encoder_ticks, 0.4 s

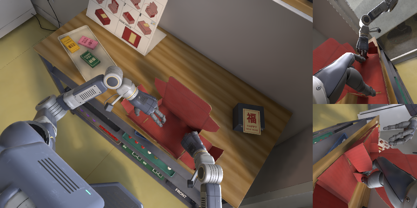R joints 60 55 -90 100 70 -43 -75, 537 -115 862, 69 3 -73, -5 100 0, 0, tips 12 40 124, 20 53 126, 6 52 122, -10 43 56, -22 41 51. L joints 47 50 -61 100 84 -78 -39, 457 77 934, 7 -25 -97, -23 94 -26, 96, tips 15 10 123, 24 -102 125, 6 -104 125, -10 -40 66, -22 -39 59. Torso joints 531. Base. Camera 121 -151 1889, 38 23 -89, 65 -76 8
2726,2677,1028,3188,2839,1559,1197,0,12,40,124,20,53,126,6,52,122,-10,43,56,-22,41,51,2586,2619,1350,3189,3001,1159,1605,96,15,10,123,24,-102,125,6,-104,125,-10,-40,66,-22,-39,59,531,0,0,2048

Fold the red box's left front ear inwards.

2719,2677,1028,3175,2845,1555,1196,0,18,67,113,20,37,119,5,44,119,-10,42,56,-21,41,51,2818,2435,1363,3257,3130,1084,1428,96,15,10,124,24,-104,125,6,-104,125,-10,-40,65,-21,-39,59,530,0,0,2048
